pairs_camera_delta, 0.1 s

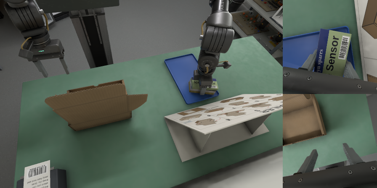R -330 -85 585, 1 68 73, -97 17 -15, 70. L 295 -36 736, 20 51 84, -10 86 -50, 59. Base. Camera 629, 4 -49 -87

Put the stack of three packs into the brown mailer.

R: position x=+0 y=+0 z=+0 | L: position x=+0 y=-1 z=-2 rotation rx=-0.1 ry=+0.0 rz=+0.0 grip=-2 | base forward=+0 left=+0 turn_left=+0.0
